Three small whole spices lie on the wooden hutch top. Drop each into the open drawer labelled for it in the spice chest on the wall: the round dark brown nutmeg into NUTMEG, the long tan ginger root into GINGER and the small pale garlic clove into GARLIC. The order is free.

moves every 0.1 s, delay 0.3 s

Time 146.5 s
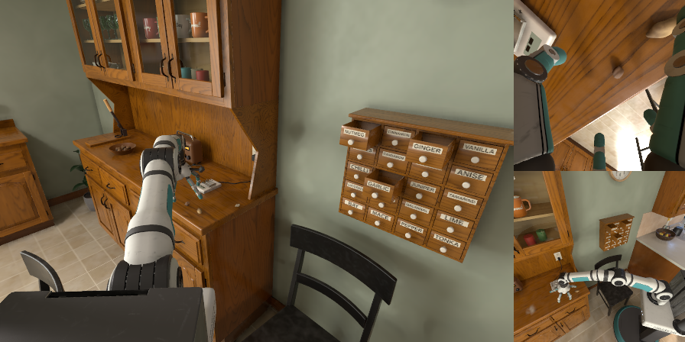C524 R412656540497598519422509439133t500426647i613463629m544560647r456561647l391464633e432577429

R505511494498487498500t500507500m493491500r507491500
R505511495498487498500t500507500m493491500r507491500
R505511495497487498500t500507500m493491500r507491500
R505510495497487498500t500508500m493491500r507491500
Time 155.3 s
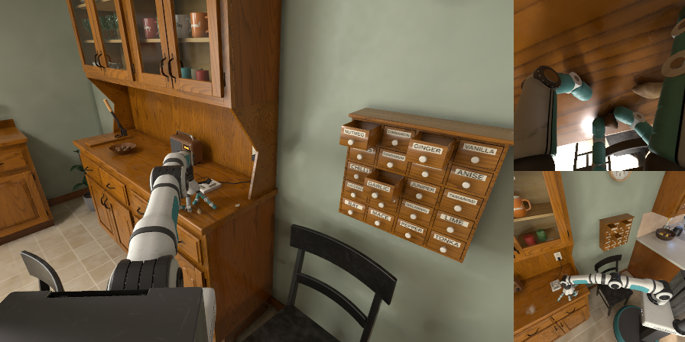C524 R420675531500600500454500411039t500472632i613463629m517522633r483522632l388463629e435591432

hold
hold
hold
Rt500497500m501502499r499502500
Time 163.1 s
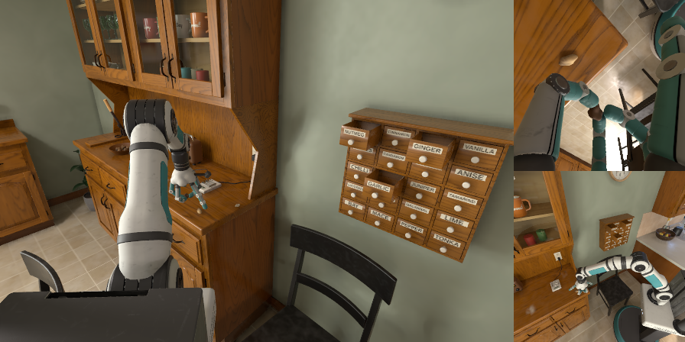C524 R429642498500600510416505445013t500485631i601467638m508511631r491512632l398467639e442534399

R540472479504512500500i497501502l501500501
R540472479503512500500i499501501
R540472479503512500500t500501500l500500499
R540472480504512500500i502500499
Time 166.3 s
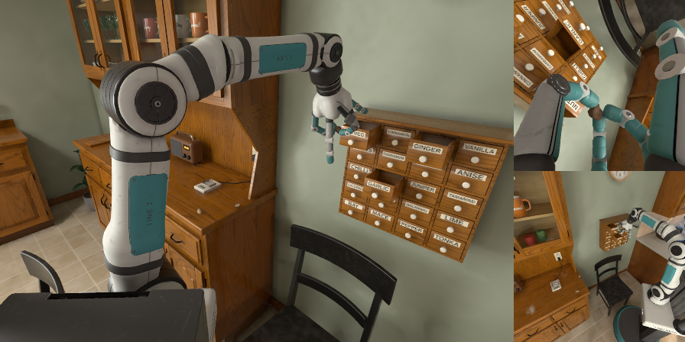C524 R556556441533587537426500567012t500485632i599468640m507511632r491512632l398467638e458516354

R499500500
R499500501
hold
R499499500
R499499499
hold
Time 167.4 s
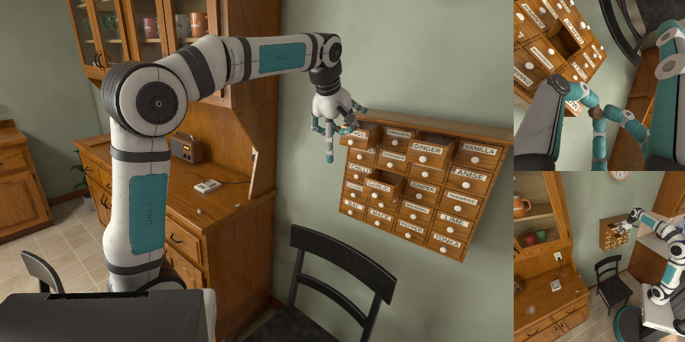C524 R558556443534587537426500568012t500485632i599468640m507511632r491512632l398467638e460517356

R531496529
R531497529
R528498526i499500501
R523499522t500503498i498501501r502496497l498500499
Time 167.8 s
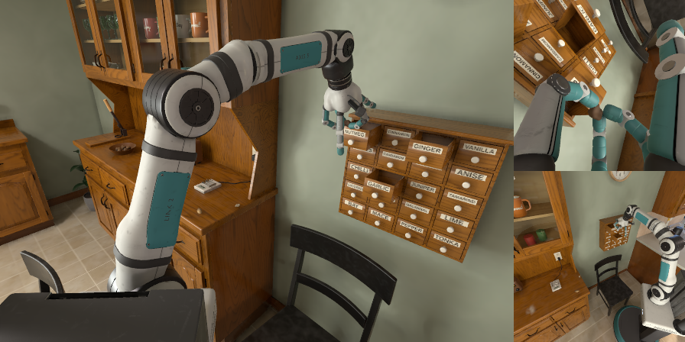C524 R569554455533587536426500568012t500485632i599468640m507511632r491512632l398467638e473522367

R519499519i496501502m499499499l499500499
R515499515
R511499510t500502499m499499500
R506499506t500501499r501498499
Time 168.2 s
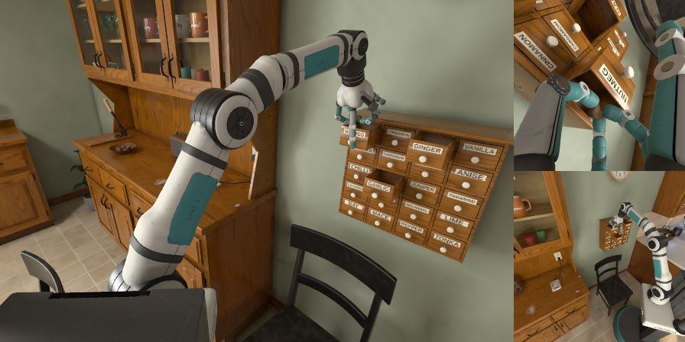C524 R580554466533587536426500568012t500485632i597469641m507511632r491512632l397467638e487532380

Rt500501500i501500499m500501500r501500500
Rt500499500r500501500
Rm501501500r499501500
Rt500498500m501501500
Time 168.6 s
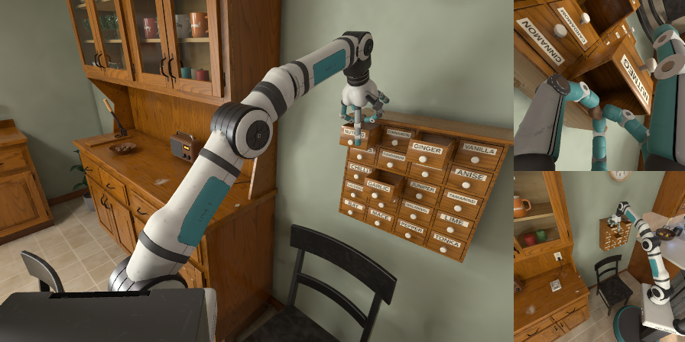C524 R584555470534587536426500568012t500485632i596469642m507511632r491512633l397467637e491537384

Ri501500500m501502500r499501500
Rt500495500i502499500m503505500r497504500
Rt500494500i508497495m505506500r496505500l495498496
Ri510496493l493498494
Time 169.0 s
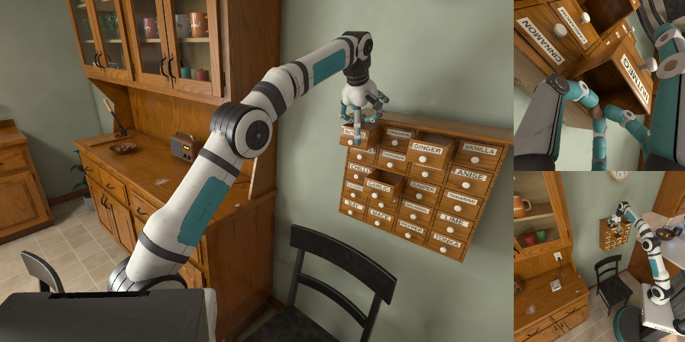C524 R583554470534587536426500568016t500483632i597469641m508512632r490513633l397467637e491537384

Ri511496491r498503500l493497494
Rt500498501i509497493m502502501l495498495
Ri506498495l496499497
hold
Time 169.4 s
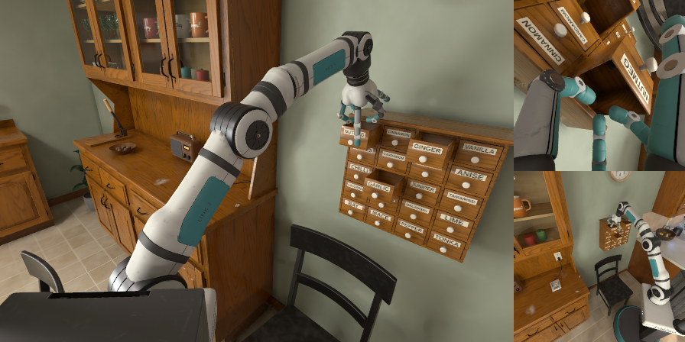C524 R583554470534587536426500568028t500478632i606465635m513518632r487518633l391465633e491537384

Ri501500499
hold
hold
Ri502499498
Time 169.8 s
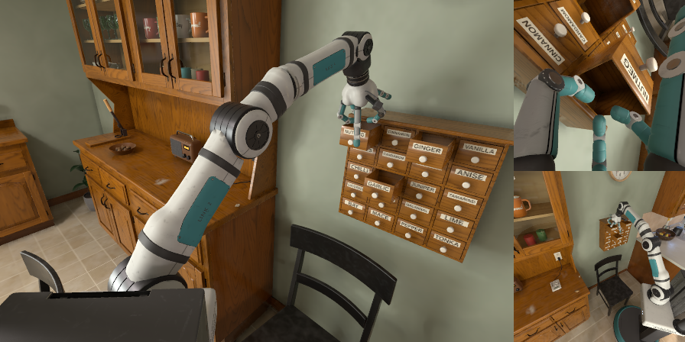C524 R583554470534587536426500568030t500476633i612463630m514519633r486519633l387464629e491537384

Ri503499497
R498498498
R498497497i501500499
Ri501500499
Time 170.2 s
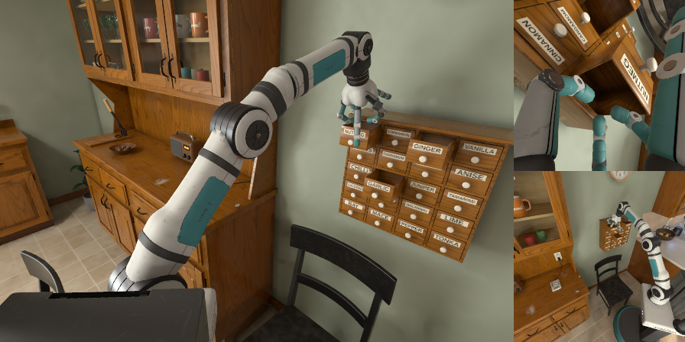C524 R583554470534587536426500568030t500476633i612464630m514519633r486519633l387464629e491537384

hold
Ri502499498
R498499498t500499500m501501500r499501500
R491499492t500495500m503504500r497504500
R484498484i501500499
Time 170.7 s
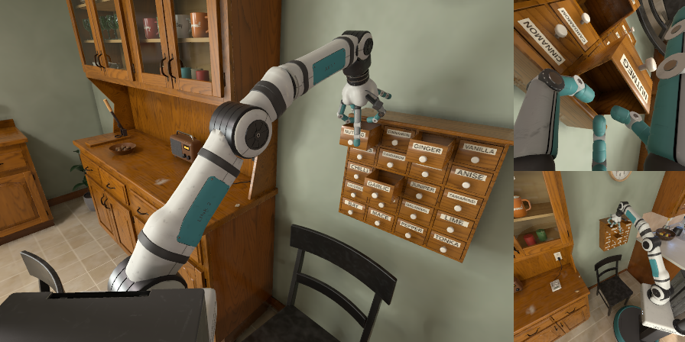C524 R583554470534587536426500568030t500476633i611464631m514519633r486519633l387464629e491537384

R475496475
R470497469
R465498465
R463499464i502499498
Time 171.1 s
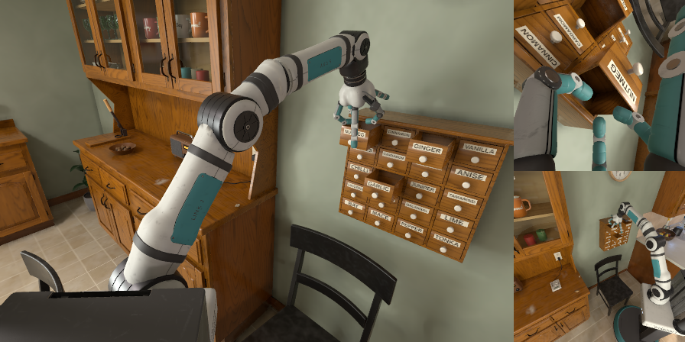C524 R577554463534587537426500568039t500472633i612464630m516522633r484522633l387464629e482528376

R460501465500499501500
R457506470499498501500
R456514482497496501500i501500499
R456521496496494502500
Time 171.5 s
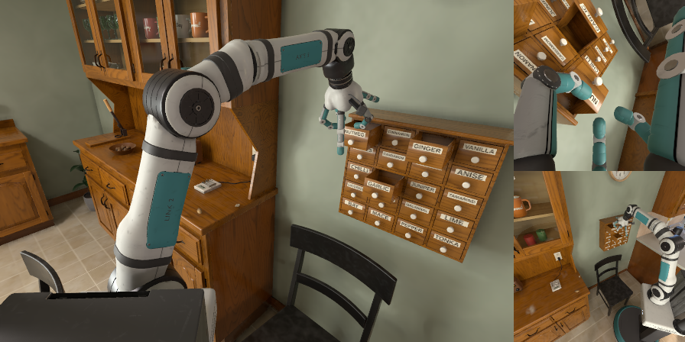C524 R562554448534586538426500567040t500471633i612463630m517523633r483523633l387464629e464518360

R460527511496492503500
R464530520496491503500
R466531524496491502500
R466531524496491502500
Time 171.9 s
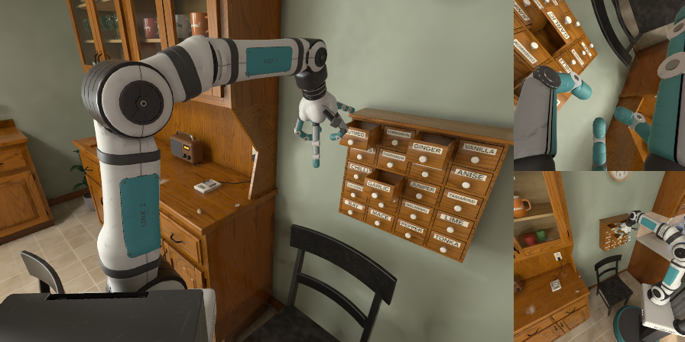C524 R543563444529589536420501561040t500471633i612464630m517523633r483523633l387464629e453516350

R466531524496490502500
R467531524496490502500
R467531524496491502500i502499498
R467531524496491502500
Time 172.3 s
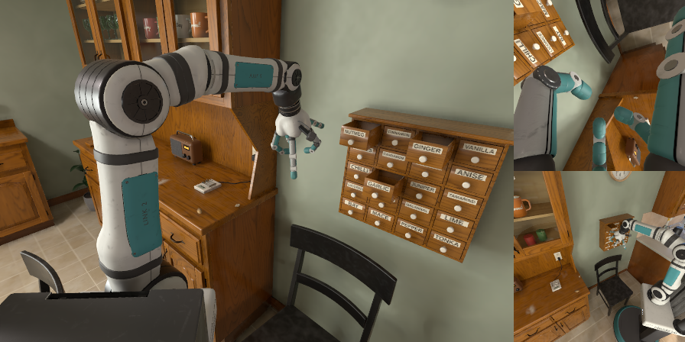C524 R527577455522591534413503548040t500471633i611464631m517523633r483523633l387464629e452516352

R467531524496491502500
R467531524496491502500
R466530523496491502500
R466530523497491502500
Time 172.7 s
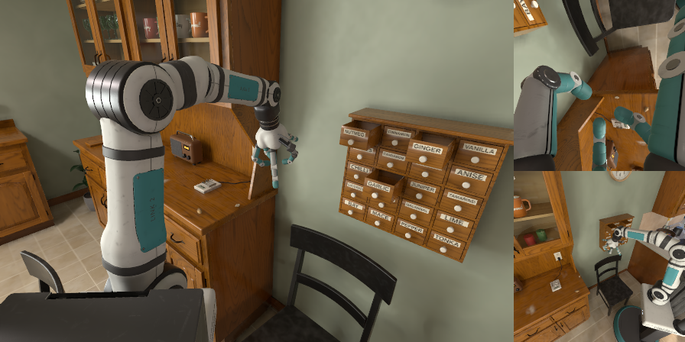C524 R511591465516594530407504536040t500471633i613463629m517523633r483523633l387464629e454516357

R467531524497491501500
R467531524496490501500
R467531524496490502500
R467530523496491502500
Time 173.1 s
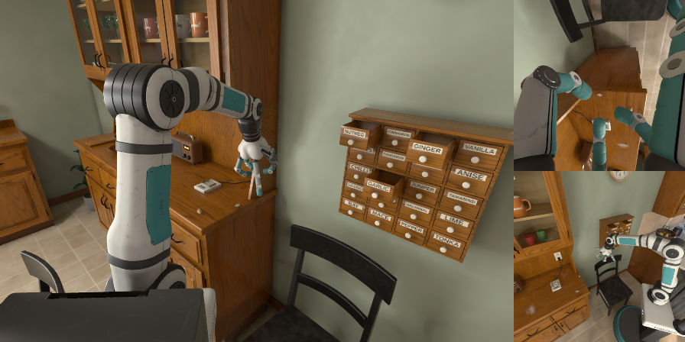C524 R495605475510596526403504522040t500471633i613463629m517523633r483523633l387464629e456518367

R467531523496491501500
R467530523497491501500
R466530523497491501500
R466530523496491501500
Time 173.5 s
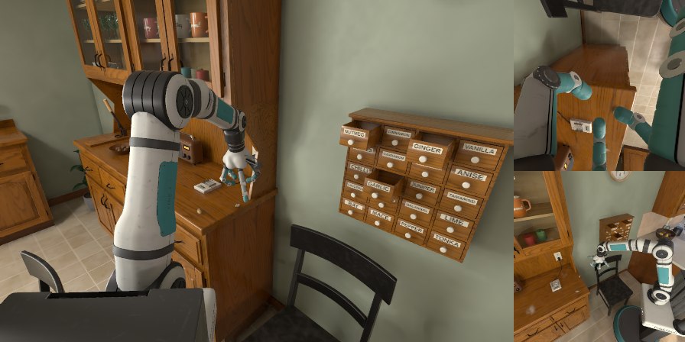C524 R480620486505598520400504507040t500471633i613463629m517523633r483523633l387464629e456523380

R467531523496491501500
R468531524497490501500
R468531524497490500500
R468531524496491500500
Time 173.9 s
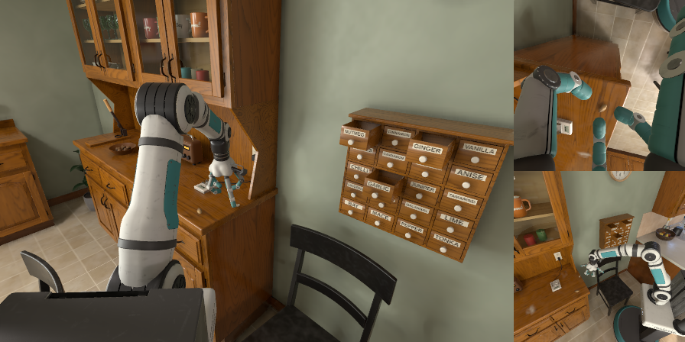C524 R464634496502599514400503493040t500471633i613463629m517523633r483523633l387464629e453530395

R469532524496491501500
R471533524497491501500
R474533524497492500500
R477531522497492500500
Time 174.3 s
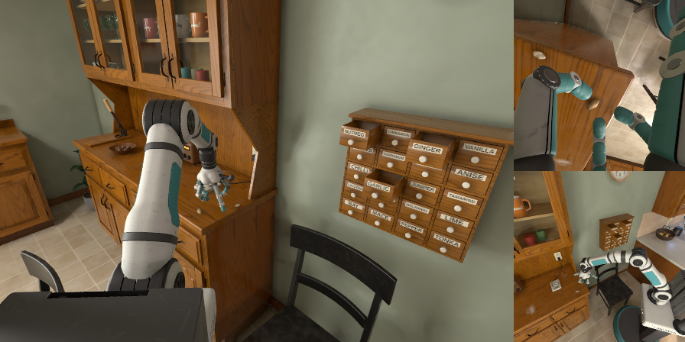C524 R449649507501600507403502478040t500471633i613463629m517523633r483523633l387464629e448543409

R482527519498493501500
R486522516498494501500
R490517512499496500500
R492513509499497500500
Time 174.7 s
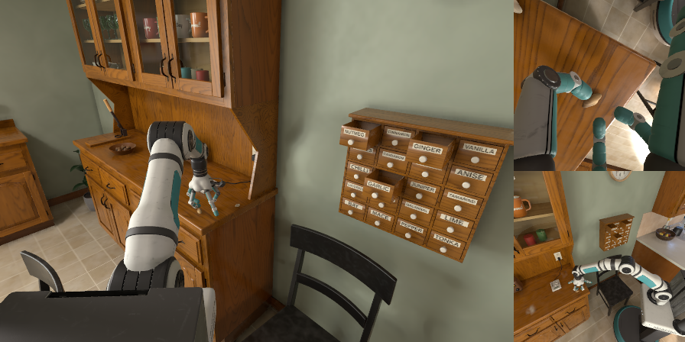C524 R438663516500600502406501466040t500471633i613463629m517523633r483523633l387464629e443558422

R496506504
hold
R502499499
hold
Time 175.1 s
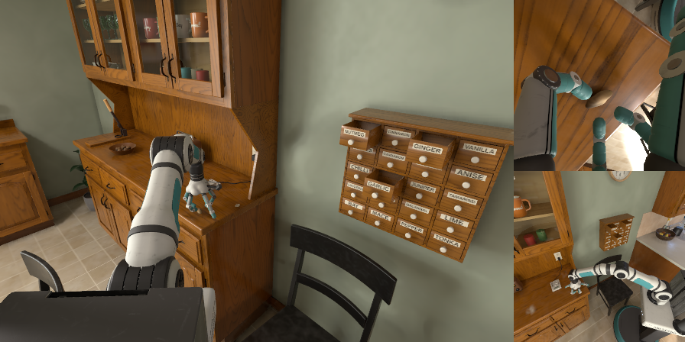C524 R434669521500600499408500461040t500471633i613463629m517523633r483523633l387464629e441568426

R500500499
R497503499
R495508499
R496511499
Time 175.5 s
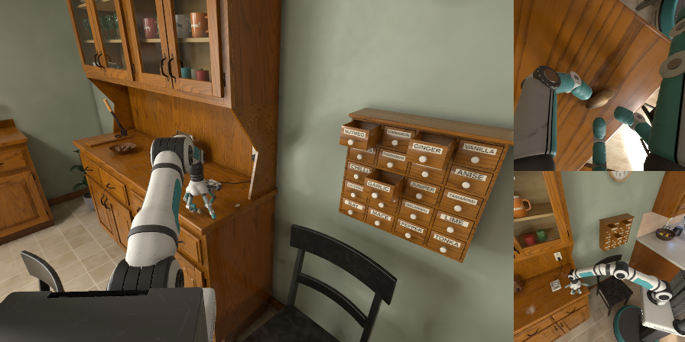C524 R434669521500600500408500462040t500471633i613463629m517523633r483523633l387464629e441568426

R499512499
R501510499
R501506499
R501503499
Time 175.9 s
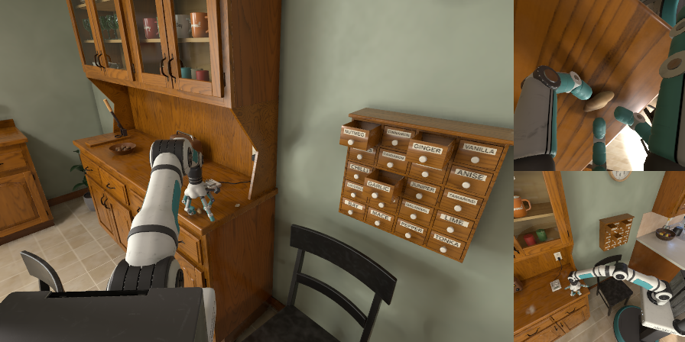C524 R432674521500600500408500462040t500471633i613463629m517523633r483523633l387464629e440570427

hold
hold
Rt500502500m499499500r501499500
Rt500505500m497496500r503496500
hold
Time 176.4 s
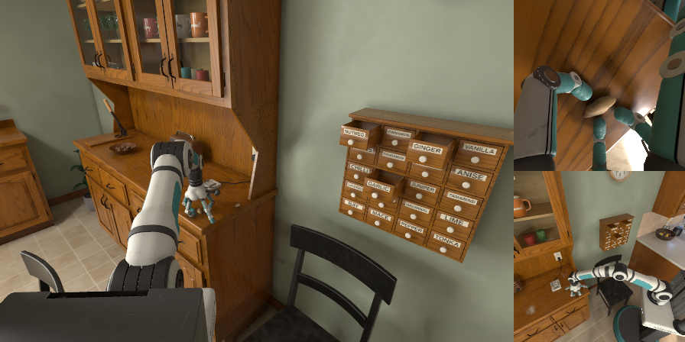C524 R432675521500600500408500462040t500472632i613463629m517523632r484523632l387464629e440571428

Rt500504501
Rt500503501m498497501r502497501
Rt500503501m498497501r502497501
Rt500503501m498497501r502496501
Rt500504500m497496500r502496500
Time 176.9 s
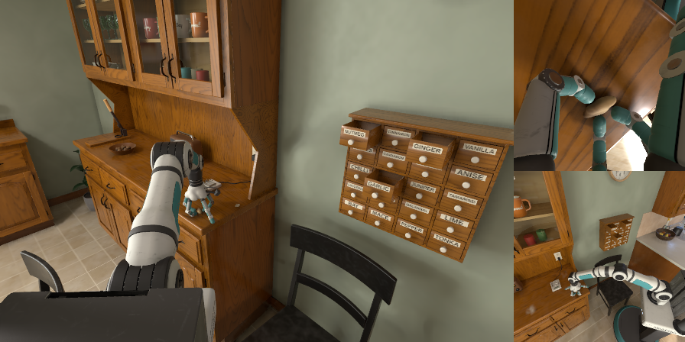C524 R432675521500600500408500462029t500478632i613463629m514519632r487519632l387464629e441571428

Rt500504500r503496500
Rt500504500m497496500r503496500
Rt500504501
Rt500499500m500500501r500501500
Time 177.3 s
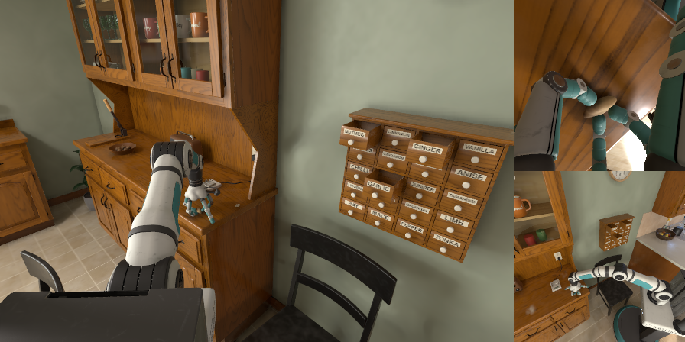C524 R432675521500600500408500462020t500482632i613463629m511515632r489514632l387464629e441571428

Rt500501499i499501501m499499499r501499499l501500501
Rt500502498i495502504m499498498r501498498l504501504
R501502498i493502506l506502505
R501499497i494502505l507502506
R501496497i494502505l506502505
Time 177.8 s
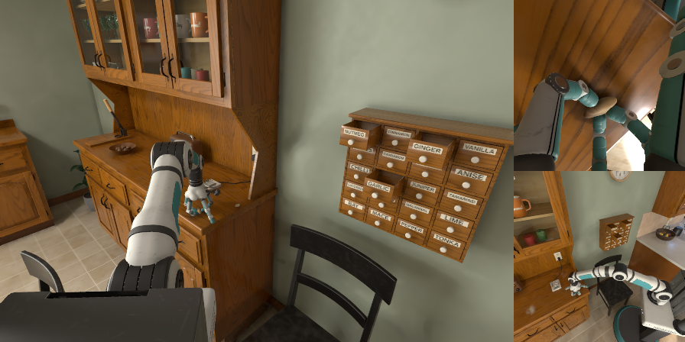C524 R432676521500600500408500462017t500483632i612464630m510514632r490513632l388464630e441571428

R501492497i494502505l506502505
R501489496i494502505l506502505
R501485494i494502504
R501482492
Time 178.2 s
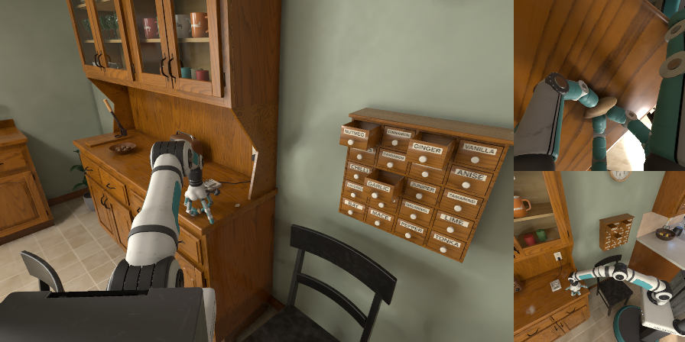C524 R432675520500600500408500462017t500483632i606466635m510514632r491513632l394466635e441570427

R501478490
R501477489i496501502
R501485492i496501502l500500499
Ri496501502
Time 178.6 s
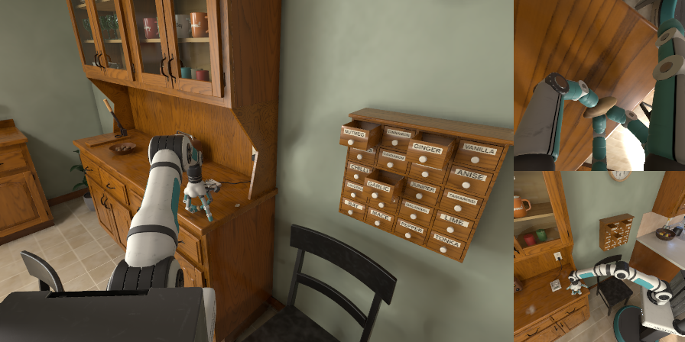C524 R432668518500600500408500462017t500483632i599468640m510514632r491513632l398467639e441563424

Rr501499500
Rt500502499i501500500l496498497
Ri503499499l494498495
Ri503499498
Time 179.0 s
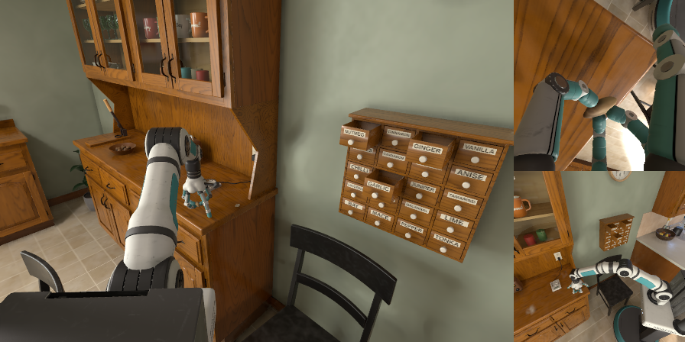C524 R432663516500600500408500462017t500483632i595469642m510514632r491513632l402468641e441560422

R502499499i502499498l495498496
R503499499
R503499499
hold
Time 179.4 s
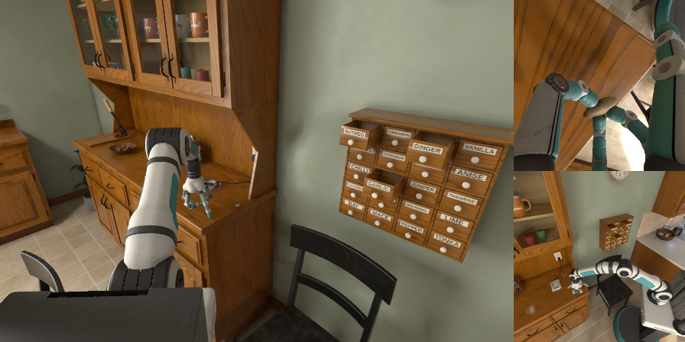C524 R432663516500600500408500462017t500483632i597468641m510514632r491513632l400468640e441560422

hold
R497493491501500500500
R492487483501501500500
R486480475501503500500i501500500m500498500
R483477469501504500500
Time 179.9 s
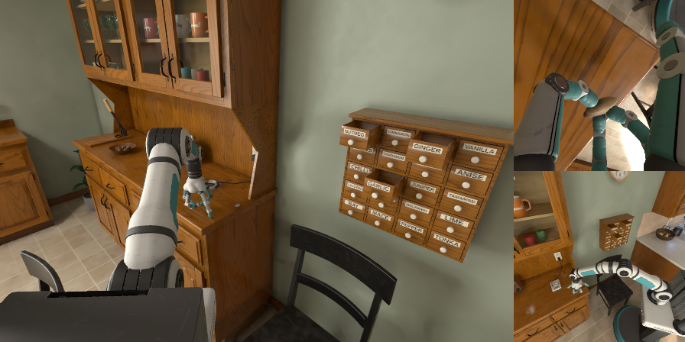C524 R433663515500600500408500462017t500483632i598468640m510514632r491513632l398467639e441558421

R484471461502505500500
R488466456502506500500
R504462455503509501500
R523463458504513501500t500503498i499500501m498498498r501498498
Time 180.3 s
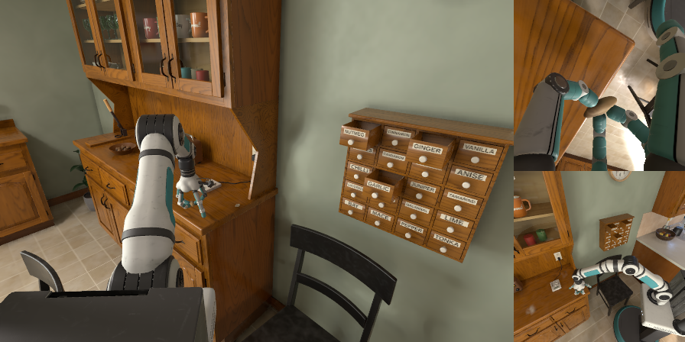C524 R427654503500600502406501466017t500483632i600468639m511514633r491513632l398467639e439543409

R540467465505515500500i498501501m498497498r501497498l498500498
R549471471505515500500i497501502l499500499
R553472474505515500500
R553472475505514500500i497501502r501498499
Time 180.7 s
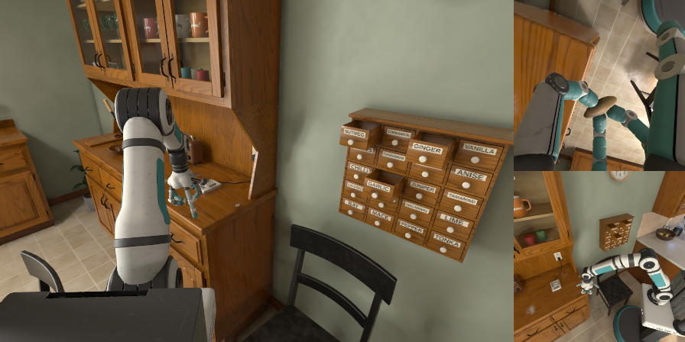C524 R432639485500600509402502482017t500484632i599468640m510514632r491513632l398467639e444526388

R553473475505514500500l497499498
R553473474505515500500
R553473474505515499500
R553473475505515499500
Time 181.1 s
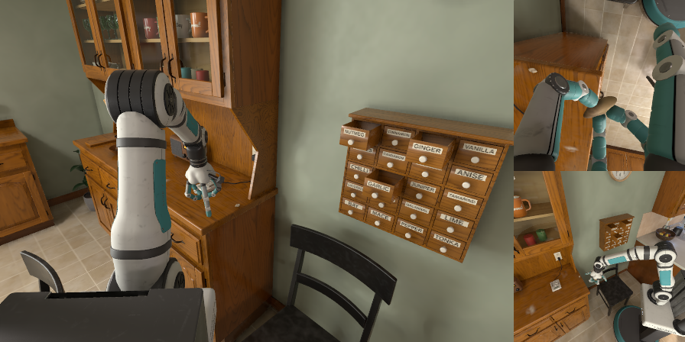C524 R455626475502598517400501504016t500484632i596469642m510514632r491513632l401468641e450519370

R553473475505515499500
R552472475505515499500
R552473474505515499500
R553473475505515499500
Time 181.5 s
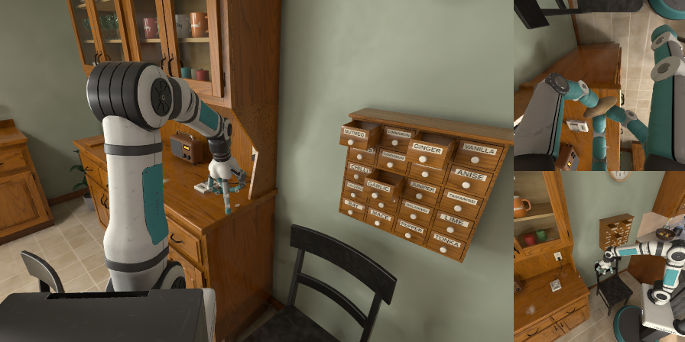C524 R479615465507597525404500527016t500484632i595469643m510514632r491513632l398467639e451516356

R553473475506514499500
R552473475506514499500
R552473475505515499500
R552473476505515499500
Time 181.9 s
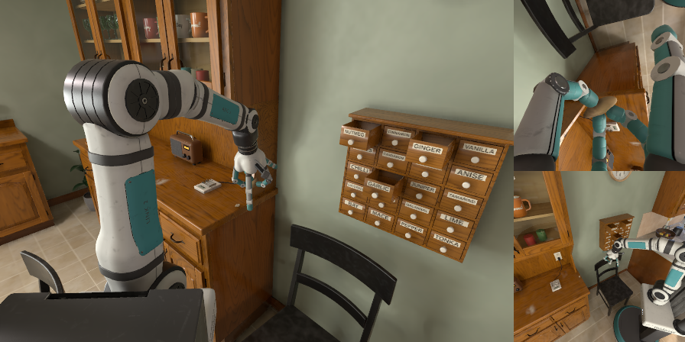C524 R503603455513594531412496548016t500484632i595469643m510514632r491513632l398467638e449515348

R552473476506514499500
R552473475506514498500
R552473475506515498500
R551474476506515499500
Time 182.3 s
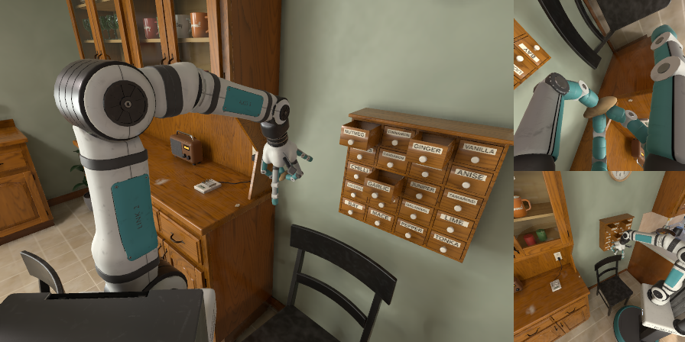C524 R526591445521591535425491566016t500484632i595469643m510514632r491513632l398467638e449515347

R551474476506514498500
R552474475506514498500
R551473475506514498500
R551473476506514498500
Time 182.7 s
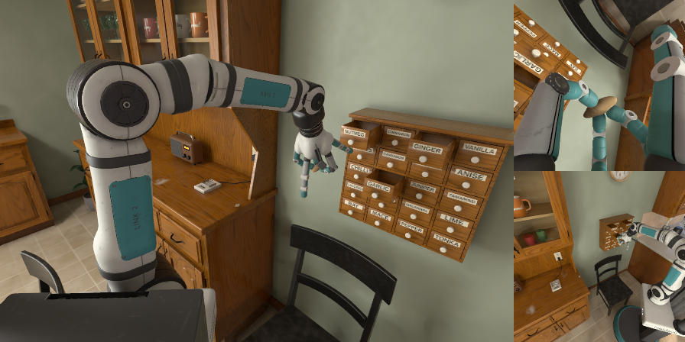C524 R550579435530587539441485580016t500484632i595469643m510514632r491513632l398467638e452516349

R551474476506514498500
R551474476506514497500
R552474479506514497500
R553476484506513498500
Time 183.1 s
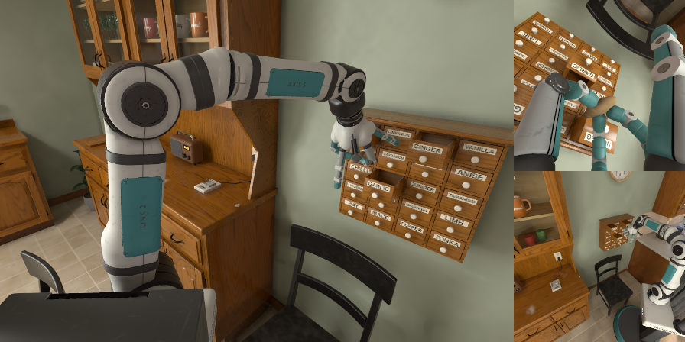C524 R574567425539583539459478588016t500484632i595469643m510514632r491513632l398467638e461517352

R553482498505510498500
R550487512504507498500
R542493522502504498500
R533498527
